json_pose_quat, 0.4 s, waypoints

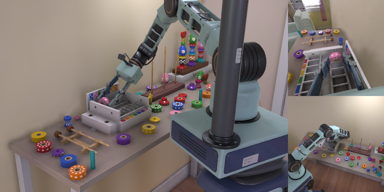R 585 158 79, -20 76 -62, 91 38 17, 51. Base. Camera -613 630 591, 82 -44 -36, -47 -88 1
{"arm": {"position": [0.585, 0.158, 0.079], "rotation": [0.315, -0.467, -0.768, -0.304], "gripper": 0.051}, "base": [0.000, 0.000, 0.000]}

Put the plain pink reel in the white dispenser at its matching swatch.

{"arm": {"position": [0.581, 0.156, 0.100], "rotation": [0.315, -0.464, -0.768, -0.309], "gripper": 0.066}}
